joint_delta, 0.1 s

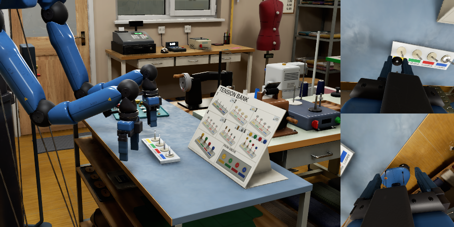R joints -9 23 91 0 -114 9, 555 -139 102, 0 0 -100, 0 -100 0, 94. L joints 1 14 102 0 -113 35, 519 226 92, 6 1 -100, 59 -80 3, 29. Torso joints 745. Base. Camera 1058 -1392 652, -26 92 -29, 96 27 1

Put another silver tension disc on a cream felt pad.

R500500500501500500500 L447570397505513553494 B500500500
